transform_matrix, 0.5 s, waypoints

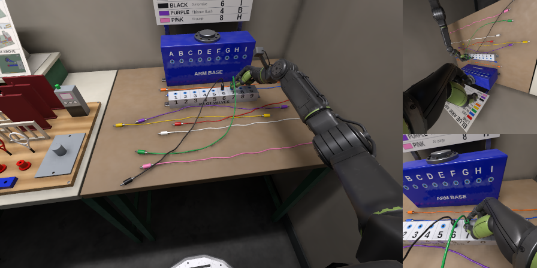R 736 -237 69, 19 66 -73, 97 -26 1, 0, tips 16 36 123, 17 58 126, 6 45 63, -10 43 56, -22 42 51. L 629 163 483, 80 1 -59, 39 75 54, 14, tips 15 -26 125, 15 -67 125, 6 -44 75, -10 -40 66, -21 -39 59. Base. Head -8 49. Camera 100 -11 505, 65 -9 -75, -14 -99 0
right matrix: 0.179 0.965 0.189 0.736 0.703 -0.260 0.662 -0.237 0.688 0.014 -0.726 0.069; gripper: 0.000; thumb: 0.016 0.036 0.123; index: 0.017 0.058 0.126; middle: 0.006 0.045 0.063; ring: -0.010 0.043 0.056; little: -0.022 0.042 0.051
left matrix: -0.452 0.386 0.804 0.629 0.661 0.750 0.012 0.163 -0.598 0.537 -0.595 0.483; gripper: 0.014; thumb: 0.015 -0.026 0.125; index: 0.015 -0.067 0.125; middle: 0.006 -0.044 0.075; ring: -0.010 -0.040 0.066; little: -0.021 -0.039 0.059
base: 0.000 0.000 0.000
head: -0.140 0.847

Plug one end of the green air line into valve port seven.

right matrix: 0.188 0.966 0.177 0.729 0.709 -0.258 0.656 -0.236 0.680 0.002 -0.733 0.044; thumb: 0.019 0.060 0.113; index: 0.022 0.027 0.111
left matrix: -0.453 0.386 0.804 0.630 0.661 0.751 0.011 0.163 -0.599 0.536 -0.595 0.483; thumb: 0.015 -0.026 0.124; ring: -0.010 -0.040 0.067; little: -0.021 -0.039 0.060
